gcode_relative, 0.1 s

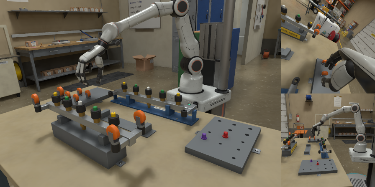R 676 -173 121, 4 -1 -100, 99 -13 5, 44, tips 21 34 176, 34 99 178, 9 99 178, -14 57 94, -30 55 84. Base. Camera 1085 815 402, -56 -76 -33, -79 61 -5

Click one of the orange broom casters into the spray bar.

G91 G1 X4.2 Y-4.8 Z-3.2 A0.0 B-0.3 C3.8 S43.3
